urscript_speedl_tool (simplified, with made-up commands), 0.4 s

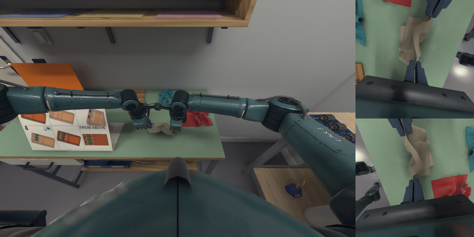R -23 473 371, -17 96 21, 2 -21 98, 2. L -143 475 381, 16 96 22, -2 22 -97, 5. Base. Head 0 48. Camera 575, 0 74 67, 100 0 0

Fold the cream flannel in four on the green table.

right: speedl(in_tool([-0.008, -0.060, 0.036, -0.09, 0.00, -0.01]), a=5)
right: rq_move(255)
left: speedl(in_tool([-0.005, 0.058, 0.034, 0.09, 0.00, 0.01]), a=5)
left: rq_move(240)
set_base([0.000, 0.000, 0.000])
set_head([0.00, 0.00])
